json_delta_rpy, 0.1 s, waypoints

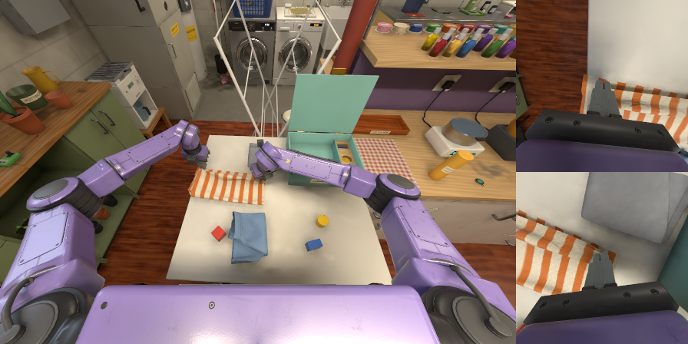R 533 -11 39, 29 13 -95, 41 -91 0, 2. L 589 247 35, 9 -1 -100, -14 -99 0, 2. Base. Head 0 55. Camera 122 0 651, 57 0 -82, 0 -100 0

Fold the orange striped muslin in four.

{"right": {"position": {"x": 3.0, "y": -10.8, "z": -15.5}, "rotation": {"roll": -0.1, "pitch": 0.0, "yaw": 0.0}, "grip": 0.01}, "left": {"position": {"x": 2.7, "y": -9.3, "z": -14.5}, "rotation": {"roll": 0.5, "pitch": 0.3, "yaw": 0.1}, "grip": 0.01}, "head": {"pan": 0.1, "tilt": 0.0}}
